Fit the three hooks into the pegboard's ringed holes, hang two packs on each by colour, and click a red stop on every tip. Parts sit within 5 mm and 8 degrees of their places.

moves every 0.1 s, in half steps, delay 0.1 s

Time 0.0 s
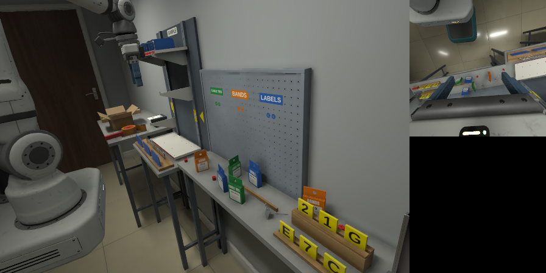C521 R437520453501600501461500592110e390444375

hold
B503500500
B512500500
B524500500
B534500500
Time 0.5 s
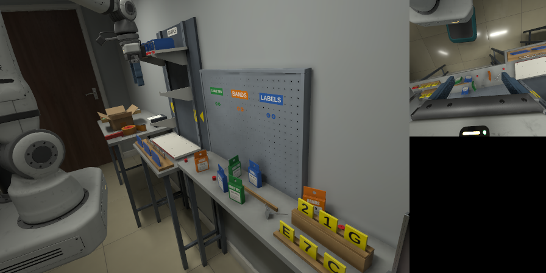C521 R440520454501600501461500592110e392444375

B540500500
B542500500
B541500500
B536500500
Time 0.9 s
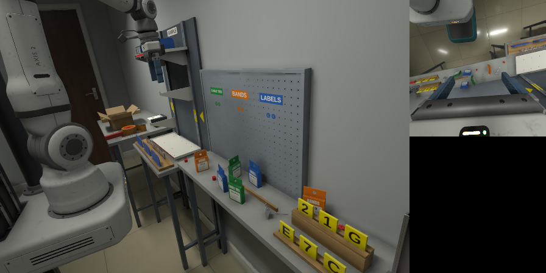C521 R456520461501600501461500592110e407444382

B528500500
B516500500
hold
hold
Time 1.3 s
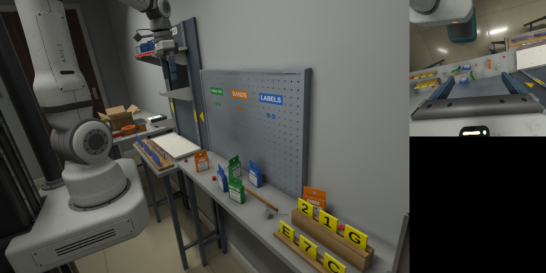C521 R465521465500600500461500592110e418444386

hold
hold
hold
hold
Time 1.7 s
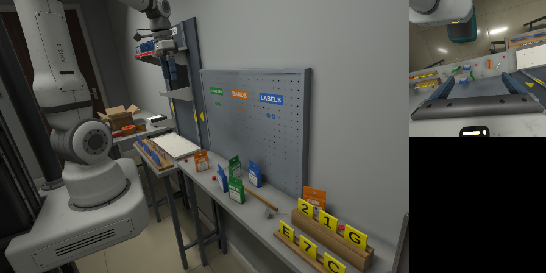C521 R465520465501600501461500592110e418444386

hold
R500504500
R500514500e500514500
R500524500e500526500
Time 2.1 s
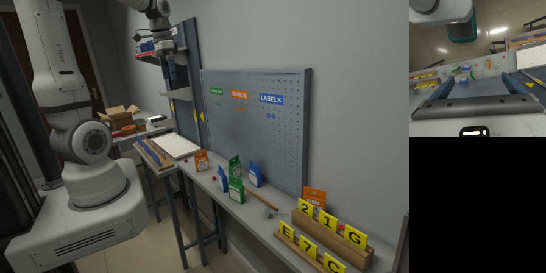C521 R465521465501600501461500592110e418444386

R500532500e500536500
R500538500e500540500
R500548500e500544500
R500554500e501544503
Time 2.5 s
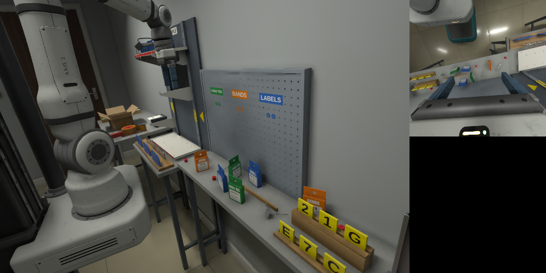C521 R465529465501600501461500592110e418450386

R500550500e501542503
R500542500e500542500
R500540500e500542500
R500542500e500542500
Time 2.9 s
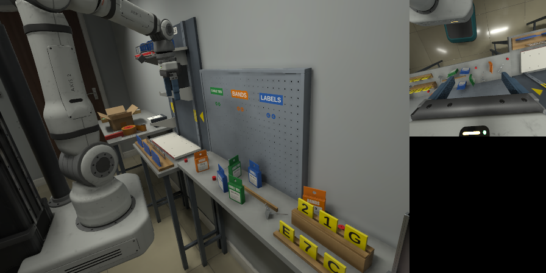C521 R465539465501600501461500592110e418459387

R500540500e500542500
R500542500e500542500
R500540500e500542500
R500544500e500542500
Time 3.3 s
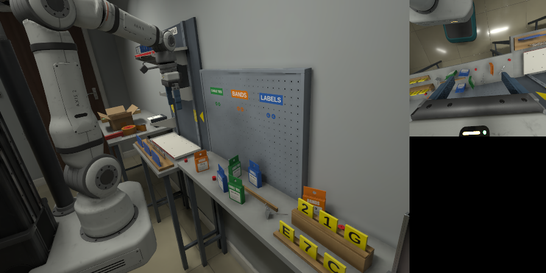C521 R465548465501600501461500592110e418468387

R500542500e500542500
R501540498e498542499
R500540500e498542499
R500542500e500542500
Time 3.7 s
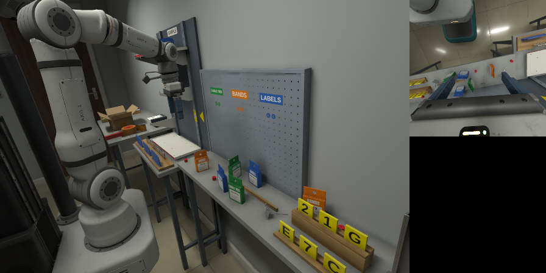C521 R465558465501600501461500592110e418479387

R500542500e500542500
R500540500e500542500
R500540500e500542500
R500540500e500542500
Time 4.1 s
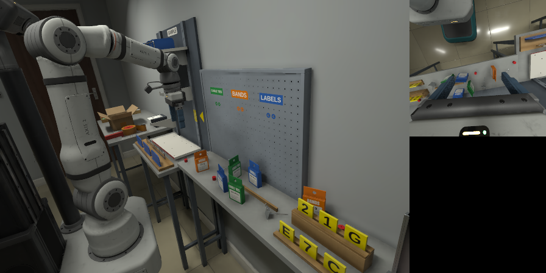C521 R465566465501600501461500592110e418486387

R500542500e500542500
R500542500e500542500
R498542499e500542500
R498542499e500542500
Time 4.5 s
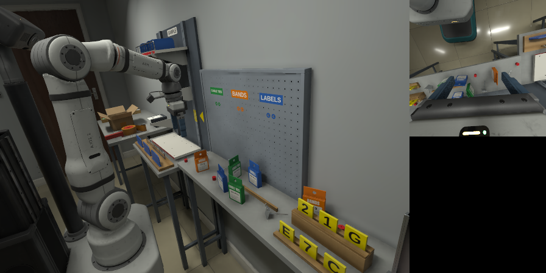C521 R465575465501600501461500592110e418495387

R500540500e500542500
R500534500e499542497
R500526500e499540497
R500516500e499526497
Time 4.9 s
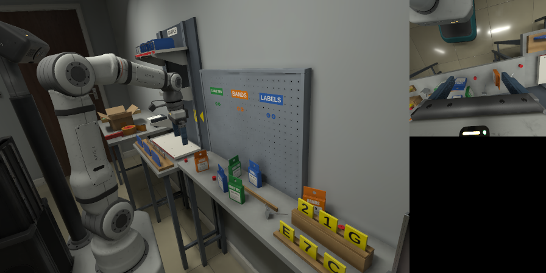C521 R465583465501600501461500592110e418504386

hold
hold
hold
hold
hold
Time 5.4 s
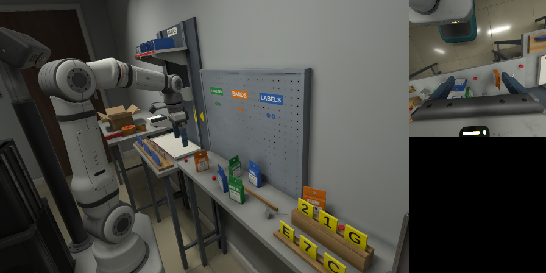C521 R465584465501600501461500592110e418507386

R509498503500500500460
R524498511501502498460
R547512523501504496460
R568530535502506494460
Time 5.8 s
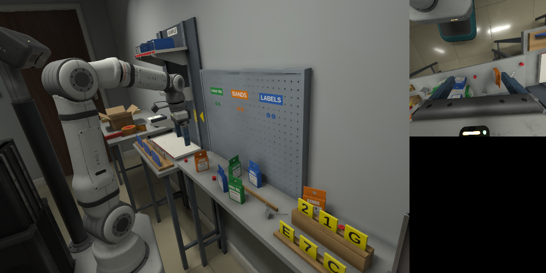C521 R468584466502600501462500592104e419507388

R585548548502508490460
R590560556502510488460
R589570560504510489460
R585576559504508489500
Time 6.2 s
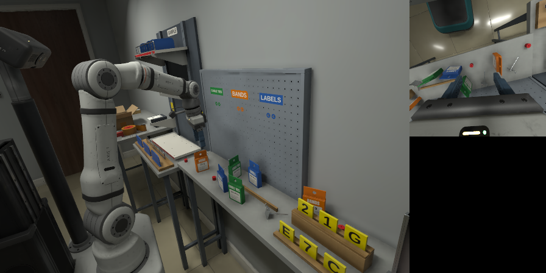C521 R485594477508600502467501595068e428510401

R581582553504508489500
R573586546503508491500
R560582534503508492500
R544572525502506494500
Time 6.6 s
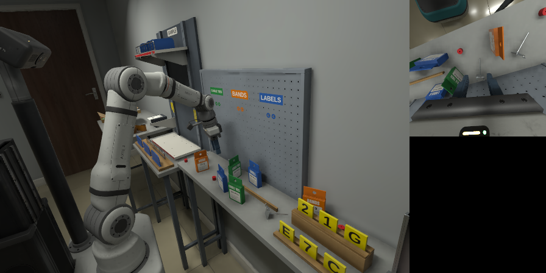C521 R502612488514599503473500596042e441516416

R526552511
R513534505
R504516501501500498500
R500504500501500498500
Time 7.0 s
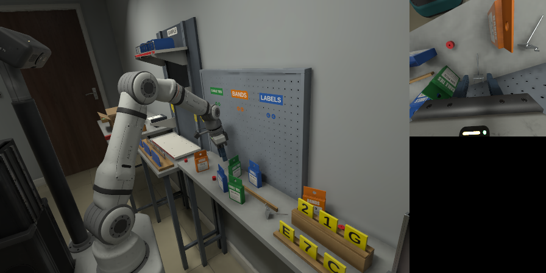C521 R507622490516599504475500597042e447521423

hold
hold
R500516500500502500472
R502532501
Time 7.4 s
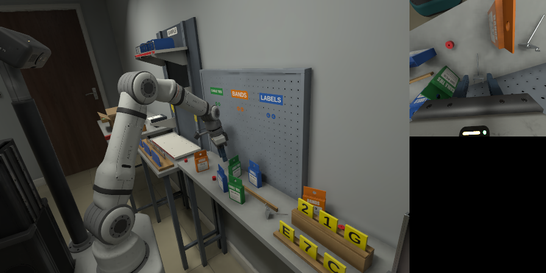C521 R507622490517599504475500597042e447521423

R502546501500504500500
R502550501
R502544501500504500500
R502530501
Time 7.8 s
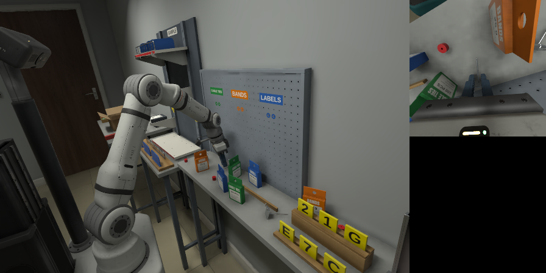C521 R507633491517599504478500598014e450524427

R500518500
R500512500501500498486
hold
hold
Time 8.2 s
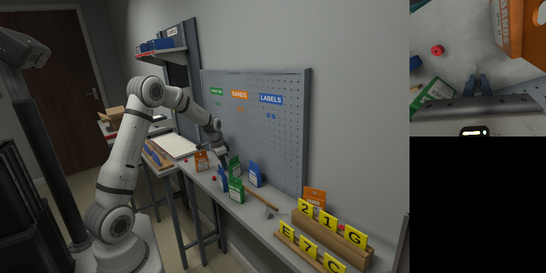C521 R507636491517598504478500598009e451525428

hold
R500498500501502503500
R496488499501502504500
R488476493500504511500
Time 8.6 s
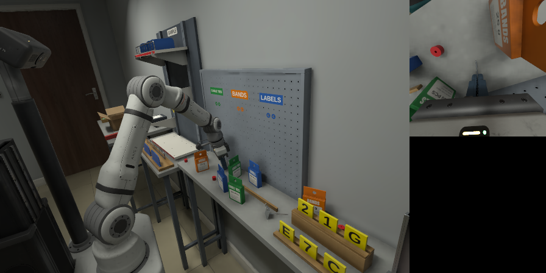C521 R507635491516599504479500598002e451525428

R463466484504514529500
R438462478506524549500
R413466475507532564500
R399474478506536572500
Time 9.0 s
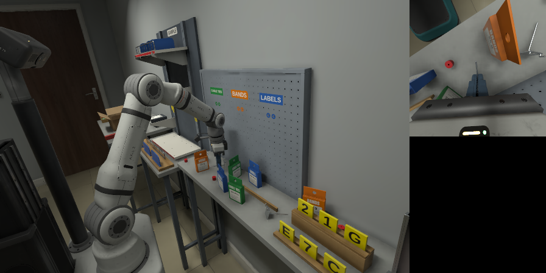C521 R498628487492600506492494599002e451523424

R399486478504538576500
R407496481502534575500
R428504487501526562500
R450508490500516547500
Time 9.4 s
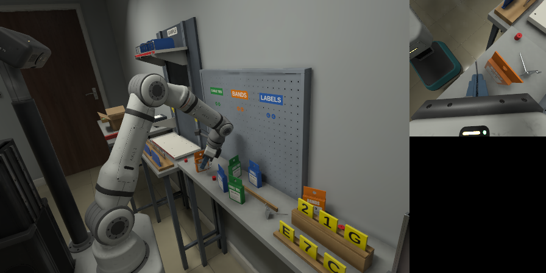C521 R478626482446583516521495598002e455523421

R471512492501508532500
R485512495501504520500
R492512497
R496510499499502502518
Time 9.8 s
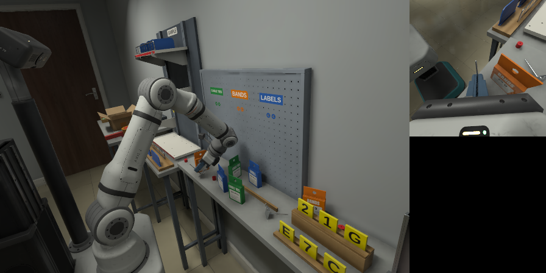C521 R473629481431570520527499596002e461527422

hold
hold
hold
hold
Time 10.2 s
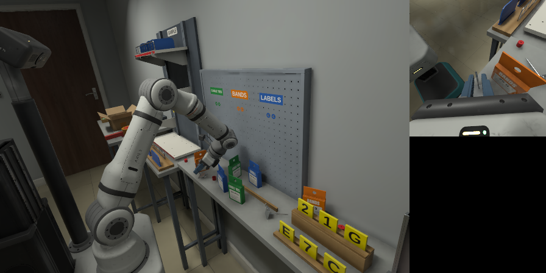C521 R473630481431570520528500596020e461527423

hold
R500500500499498497510
R503498499497498490500
R504492499495500479500
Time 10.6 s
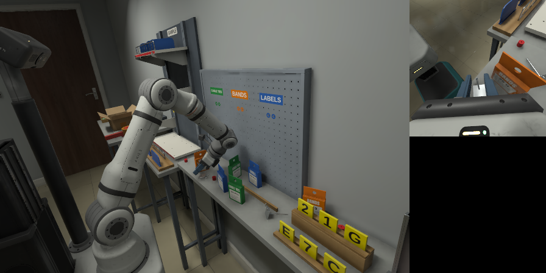C521 R473630481433572518527500596030e460527423

R508484496489500460500
R512478496483500443500
R515476495480500433500
R515478495482500438500
